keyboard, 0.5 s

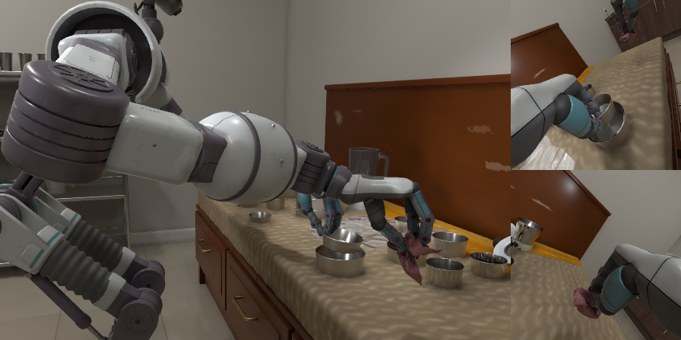R 301 256 792, 49 86 -11, 84 -50 -19, 0, tips 19 39 152, 29 57 153, 6 58 153. L 191 346 1162, 23 96 -15, -81 27 52, 0, tips 22 -49 153, 31 -67 154, 6 -69 155. Base. Camera 1012, 0 16 99, 100 -1 0

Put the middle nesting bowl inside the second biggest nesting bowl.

L> d1 f30 i5 j8
